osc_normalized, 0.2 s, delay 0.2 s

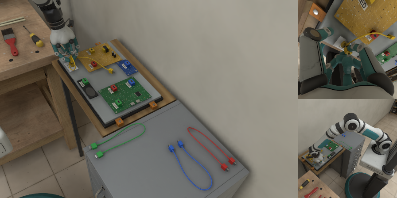R 563 285 71, 5 -25 -97, -37 -91 22, 54, tips 0 -64 147, 11 -2 145, -10 -14 108, 14 -19 85, -11 3 143. Base. Camera 124 -575 853, 50 44 -74, 71 -70 6

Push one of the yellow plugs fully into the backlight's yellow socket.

[0.000, 0.000, 0.000, 0.000, 0.000, 0.000, 0.28, 0.000, 0.000, 0.000, 0.000, 0.000, 0.000, 0.000, 0.000, 0.000, 0.000, 0.000, 0.000, 0.000, 0.000, 0.000, 0.000, 0.000, 0.000]
